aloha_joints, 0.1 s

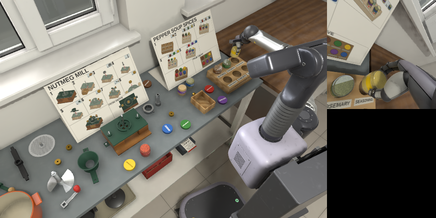R joints 94 49 78 58 74 55 -139, 659 -372 138, -1 0 -100, 91 -42 -1, 41, tips 12 12 104, 20 65 105, 5 65 105, -8 36 47. Torso joints 689. Base. Camera -172 447 1019, 55 -25 -79, -41 -91 0
[1.646, 0.861, 1.368, 1.006, 1.288, 0.953, -2.432, 0.50, 0.012, 0.012, 0.104, 0.020, 0.065, 0.105, 0.005, 0.065, 0.105, -0.008, 0.036, 0.047, 0.689, 0.000, 0.000, 0.000]

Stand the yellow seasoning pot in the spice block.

[1.579, 0.845, 1.356, 0.925, 1.303, 0.868, -2.465, 0.31, 0.016, 0.052, 0.090, 0.018, 0.042, 0.099, 0.005, 0.046, 0.099, -0.008, 0.036, 0.046, 0.689, 0.000, 0.000, 0.000]
